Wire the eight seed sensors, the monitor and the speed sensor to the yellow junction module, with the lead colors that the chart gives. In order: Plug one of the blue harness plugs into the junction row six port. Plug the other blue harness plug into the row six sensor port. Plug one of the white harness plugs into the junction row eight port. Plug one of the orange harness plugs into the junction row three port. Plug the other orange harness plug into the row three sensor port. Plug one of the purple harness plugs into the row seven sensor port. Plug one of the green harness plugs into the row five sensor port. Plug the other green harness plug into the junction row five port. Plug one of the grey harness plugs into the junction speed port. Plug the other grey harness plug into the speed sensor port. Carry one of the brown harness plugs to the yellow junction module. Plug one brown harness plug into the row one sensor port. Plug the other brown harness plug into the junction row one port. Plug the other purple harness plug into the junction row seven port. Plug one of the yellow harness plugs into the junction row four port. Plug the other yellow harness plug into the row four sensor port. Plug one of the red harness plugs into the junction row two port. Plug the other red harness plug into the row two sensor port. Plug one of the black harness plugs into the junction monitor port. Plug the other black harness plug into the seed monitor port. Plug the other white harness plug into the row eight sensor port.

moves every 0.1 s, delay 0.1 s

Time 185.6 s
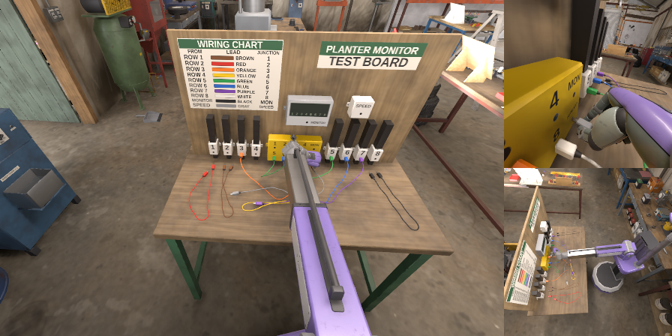C542 R581691476512586550599490492000t518537623i516562622m507532569r492529563l483531556e547648425

R501499504
Rt501517493
Rt502521490i503481494
Rt503524488i504477492
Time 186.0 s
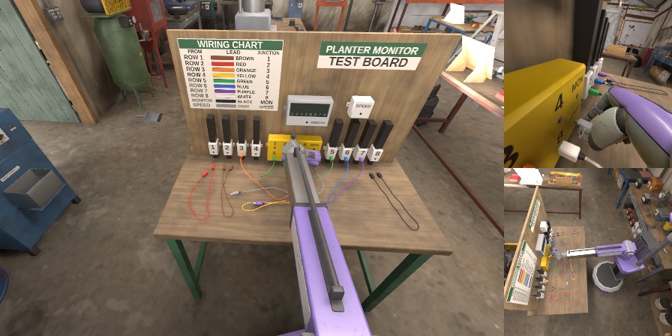C542 R581691478512586550599490492000t517537622i516562622m507532569r492529563l483531556e547648427

Rt504527486i505473490
Rt505530484i506469487
Rt506533481i507465485
R501501501500497500500
R501502501500496500500i507466485
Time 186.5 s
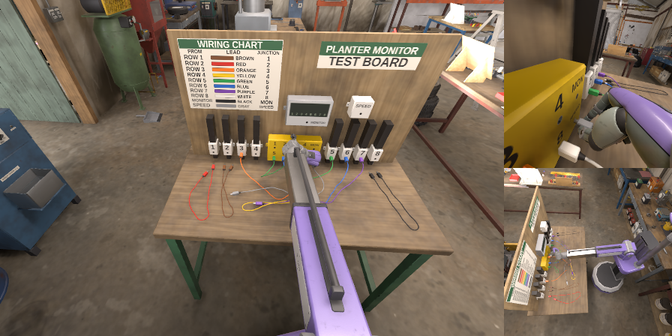C542 R581691478512586550599490492000t517538622i516562622m507532569r492529563l483531556e547648427

R501502502t505533481
R501501504500501501500
R500501506500503502500
R500501506501504503500
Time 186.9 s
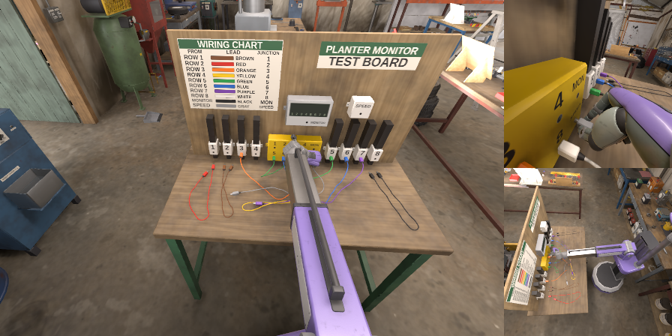C542 R582691478511586550599491494000t516538622i516562622m507532569r492529563l483531556e548648428

R500501506501504504500
R501501507501503506500
R501501508501502508500
R501501509501502508500
